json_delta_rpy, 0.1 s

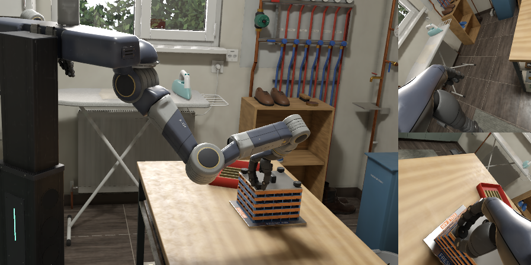R 371 -483 140, 0 0 -100, 39 92 0, 22, tips 15 26 125, 24 63 126, 6 64 125, -10 40 66, -21 39 60. L 336 357 364, 0 0 -100, -100 0 0, 96, tips 15 12 123, 21 -106 124, 4 -106 125, -13 -107 122, -28 -104 102. Base. Camera -1060 -1127 746, 82 50 -28, 54 -84 6

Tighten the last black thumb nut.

{"right": {"grip": 0.18, "thumb": {"thumb_x": 0.5, "thumb_y": 7.3, "thumb_z": -2.0}, "index": {"index_x": -0.3, "index_y": -1.0, "index_z": -0.8}, "little": {"little_x": -0.1, "little_y": 0.0, "little_z": -1.1}}, "left": {"position": {"x": 0.1, "y": 0.3, "z": -0.1}}}
